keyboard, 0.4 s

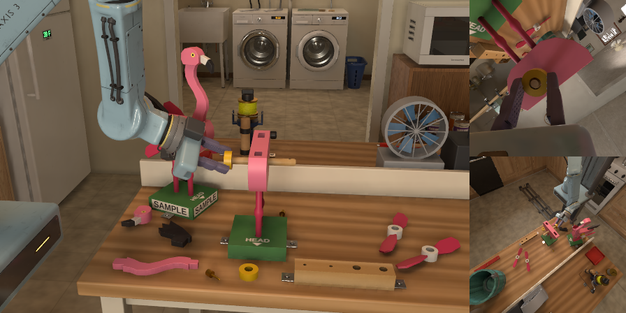R -23 329 852, 89 43 16, 9 -50 86, 32. Base. Camera 518, 0 37 93, 100 1 0

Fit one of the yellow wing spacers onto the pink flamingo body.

> d10 f1 s2 x9
